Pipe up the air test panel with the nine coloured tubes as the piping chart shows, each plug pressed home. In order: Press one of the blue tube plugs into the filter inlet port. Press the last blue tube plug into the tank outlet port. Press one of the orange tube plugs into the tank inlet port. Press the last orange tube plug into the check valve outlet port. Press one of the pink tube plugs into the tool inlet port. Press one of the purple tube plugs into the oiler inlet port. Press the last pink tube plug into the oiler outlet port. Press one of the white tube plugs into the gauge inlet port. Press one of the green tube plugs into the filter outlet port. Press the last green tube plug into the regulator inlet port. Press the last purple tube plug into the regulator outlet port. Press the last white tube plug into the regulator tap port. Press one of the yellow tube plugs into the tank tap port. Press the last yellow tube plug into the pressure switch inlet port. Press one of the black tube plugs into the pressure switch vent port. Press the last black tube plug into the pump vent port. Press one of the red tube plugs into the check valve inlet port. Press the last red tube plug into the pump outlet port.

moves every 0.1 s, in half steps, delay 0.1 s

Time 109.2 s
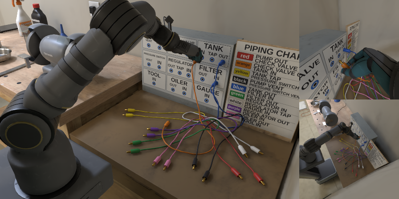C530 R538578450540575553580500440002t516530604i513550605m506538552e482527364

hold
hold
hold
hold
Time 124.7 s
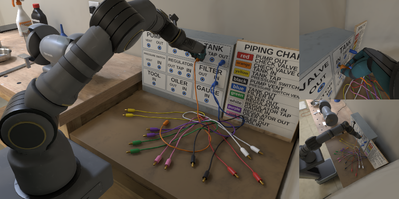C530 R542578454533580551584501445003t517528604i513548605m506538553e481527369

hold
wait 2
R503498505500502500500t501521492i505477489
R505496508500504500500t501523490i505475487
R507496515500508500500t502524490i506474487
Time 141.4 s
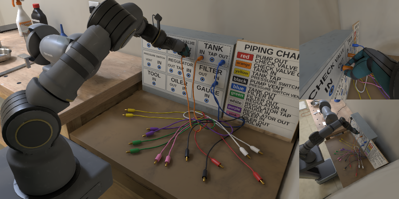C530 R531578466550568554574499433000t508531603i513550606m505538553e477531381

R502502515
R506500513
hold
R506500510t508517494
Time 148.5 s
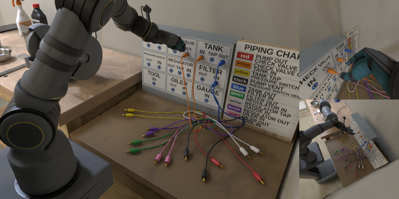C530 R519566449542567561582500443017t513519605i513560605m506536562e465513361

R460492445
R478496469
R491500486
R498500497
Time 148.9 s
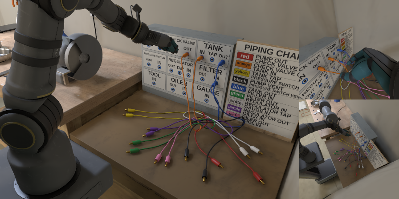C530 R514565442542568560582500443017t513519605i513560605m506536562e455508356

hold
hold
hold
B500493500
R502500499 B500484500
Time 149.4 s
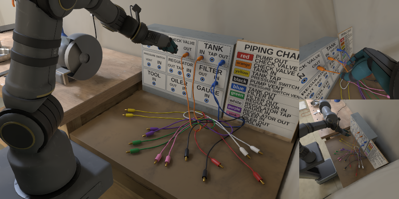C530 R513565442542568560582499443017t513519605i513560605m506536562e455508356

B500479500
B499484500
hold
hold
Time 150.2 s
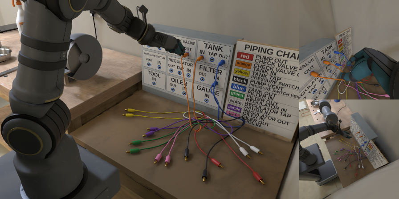C530 R519565438542568560582500443017t513519605i513560605m506536562e460508352

R504510500507496503500
R509524499516490506500
R520548494529480512500
R530568488538470516500
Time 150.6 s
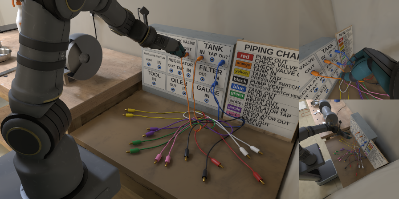C530 R520569438537564567585506447017t513519605i513560605m506536562e459507350

R539584475542456521500e521504458
R542592462539446528500e582532417
R540590447530434528500
R539582438522426524500
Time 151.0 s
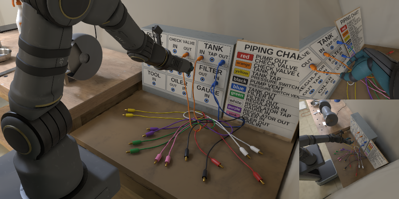C530 R526583434507550586593527476017t513519605i513560605m506536562e469511339

R531568433514420515500
R525562435507416507500
R516556440503416501500
R509554447501414497500e551572472
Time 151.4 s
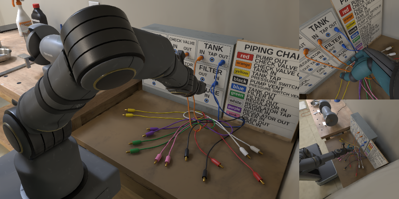C530 R529593423464544582591534522017t513519605i513560605m506536562e484528320

R500550455500414493500
R494546464499414491500
R489542471500416488500
R487540475501416487500
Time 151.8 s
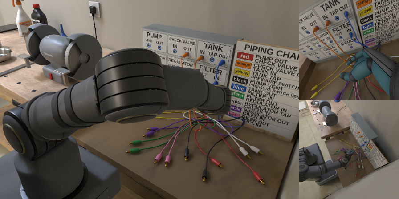C530 R527602415431547555571530564017t513519605i513560605m506536562e493539321

R483538480504418488500
R479536482506418487500
R476534484508418486500
R474532486510416486500
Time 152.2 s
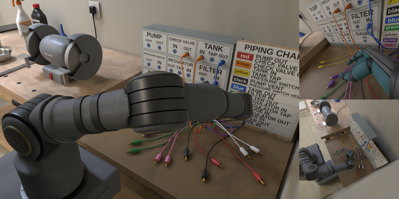C530 R524608410417553519535523591017t513519605i513560605m506536562e501549329

R473532487511416488500
R472530485514418489500
R470530486515418490500
R469528484517418489500
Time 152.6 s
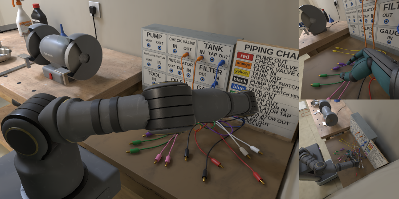C530 R519614407421559483489514598017t513519605i513560605m506536562e505558340

R466528484518418491500
R467526481521420492500
R466526479521420496500
R467526478521420499500
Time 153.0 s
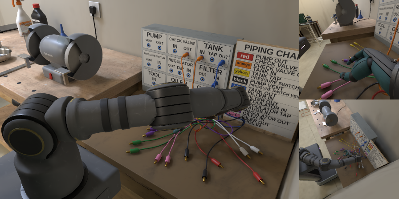C530 R514619402439566456446505584017t513519605i513560605m506536562e506563351

R469526477518424503500
R472524478518430505500e498522534
R478518483513444506500
R484512489508458505500
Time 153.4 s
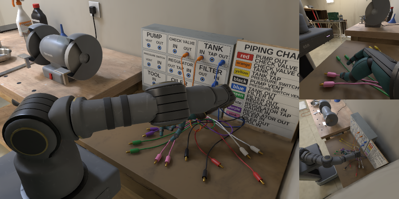C530 R510623398459570442416495554017t513519605i513560605m506536562e505567357

R491508494504476502500
R495504496
hold
hold
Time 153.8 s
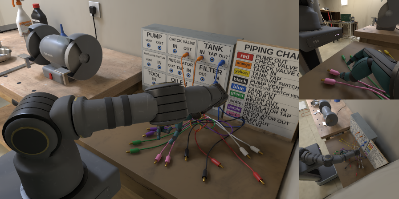C530 R509624397464571439411494545017t513519605i513560605m506536562e505567358

hold
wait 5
R494508490
R487518480500498500500
R480532465
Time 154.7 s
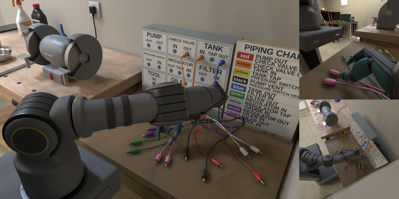C530 R508625396464571439411494545017t513519605i513560605m506536562e505567357

R477540456
R478542457500498500500
R483536466
R489528479
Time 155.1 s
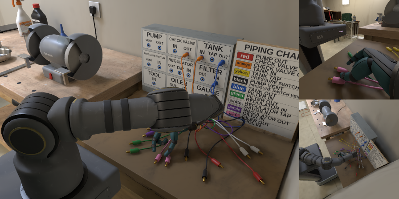C530 R504632389465571438410494544017t513519605i513560605m506536562e506567351

R494518487
R497510495
hold
Rt496499500
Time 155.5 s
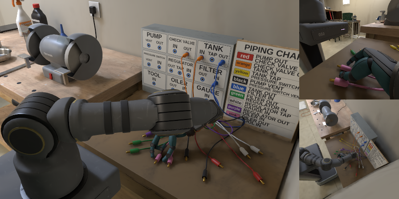C530 R504634388465571438410494544016t516520604i513560605m506536562e506567350

hold
Rt494499500
Rt495502500i500497500
Rt496504500i500494500
hold
R499504498t496505500i500494500
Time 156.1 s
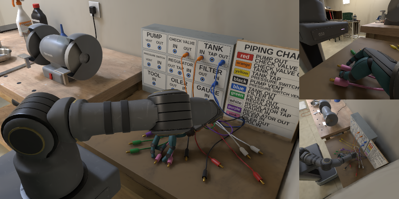C530 R504634387466571438410494543013t516521605i513556606m506536562e506567350

Rt496505500i500494500
Ri500493500
Rt497505500i501493500
Rt497506499i501492499
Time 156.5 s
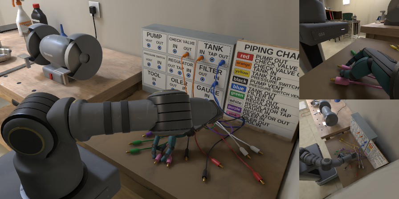C530 R504634387465571438410494544007t516525605i513552606m506536562e506567350

Rt497506500i501491499
Rt497502499i500495499
Rt498510497i502489496m500500499
Rt498517494i503482492m500500497
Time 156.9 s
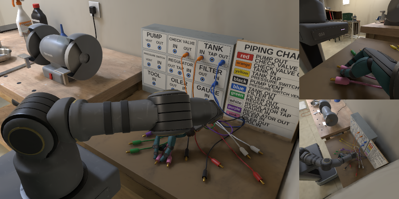C530 R504634387465571438410494544004t516526605i514547606m506536562e506567350

Rt499523491i504479489
Rt498522492m500500497
Rt499524491i504477490m500500497
hold
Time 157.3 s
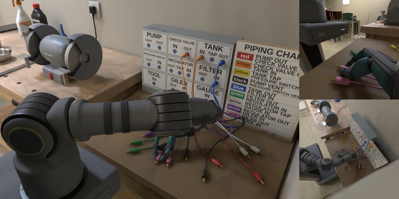C530 R504634387465571438410494544002t516527605i514547606m506537558e506567350

hold
Rm500500497
hold
R500498500
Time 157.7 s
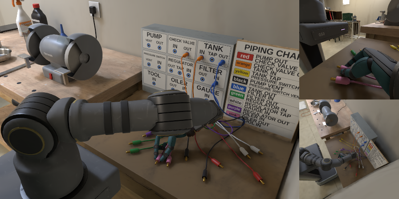C530 R504634387465571438410494544002t516527605i514547606m506537555e506567350

R501490502
R503472508502502499500i504476489m500501499
R505452516503504498500t500520493i504479491
R509438530504516495500t499514496i502485494m500501499
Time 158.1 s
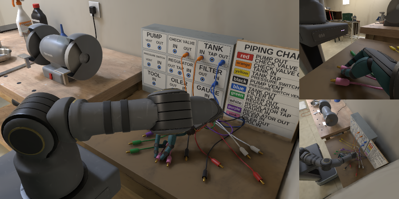C530 R504631388465571439411494544003t515527605i513548607m506537554e506565349

R511434543504528495500t499512496i502487495m500501499
R512438556503548493500e498476478
R510442565500564496500t500513496
R508450568498576497500t501515496i503485495
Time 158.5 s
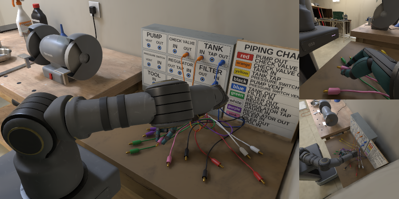C530 R505620397455574450423496564004t514527605i513548606m506538553e506560347

R506454570496582498500t501517495i503483494
R503460569494586499500t501519493i503481492
R501462568494586499500t502520492i503478490
R498468568494586499500t502522491i503476489
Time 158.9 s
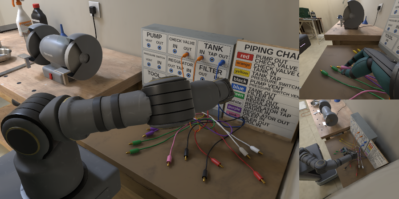C530 R505613410437573474461499592003t514527605i514548607m506538553e504554339

R492470566494586499500t503523491
R488474564494588499500
R485474562496588500500i504476489
R480474562496588500500
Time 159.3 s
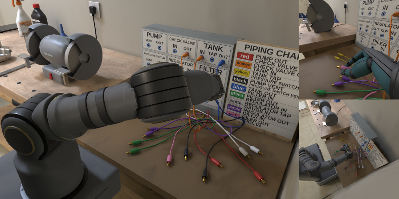C530 R504608422432574505511503599003t515527605i514548606m506538553e499543331

R475474561494586502500
R467474561494586502500
R464476558495586503500
R458478557495586503500
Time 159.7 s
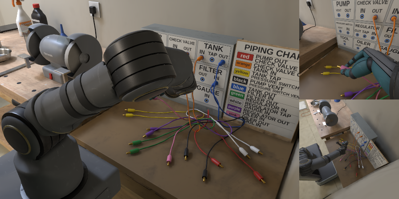C530 R499603433442573535557507582003t516527605i513547606m506538553e491530331

R455482557495586503500
R455492559495586503500
R458500564496586505500
R466514574498586504500e432462633
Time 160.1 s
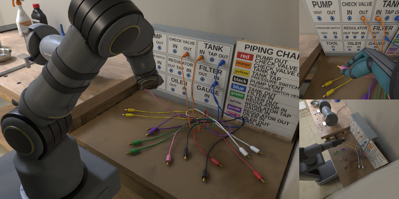C530 R492601444463573557589511544003t516527605i513547606m506538553e477516345

R475526580499586503500e473504633
R481544586498586504500e516548637
R486560587496586505500e534580647
R489570587496586505500e529604654
